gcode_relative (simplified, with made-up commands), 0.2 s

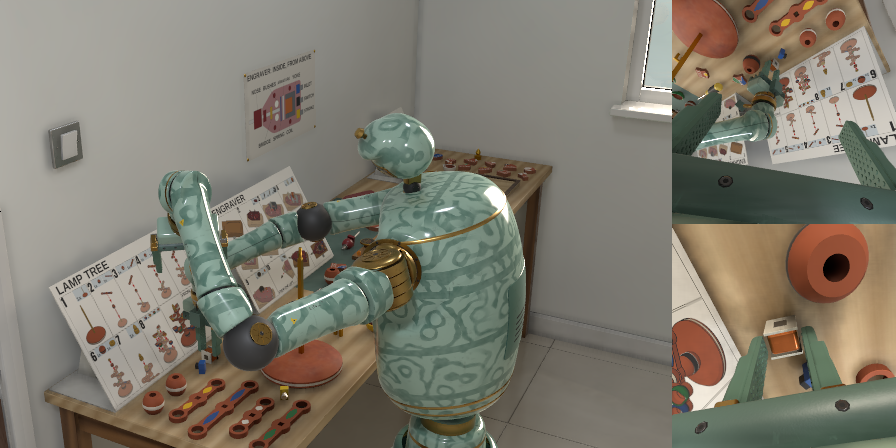R 562 76 34, -1 0 -100, -98 21 1, 33. L 456 320 375, 24 -43 -87, 87 49 -1, 110. Base. Camera -324 1668 1079, 31 -87 -38, -94 -34 1

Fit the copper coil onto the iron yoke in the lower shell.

T1 G91 G1 X-0.2 Y-0.2 Z0.3 A0.0 B-0.1 C0.0 S31.3
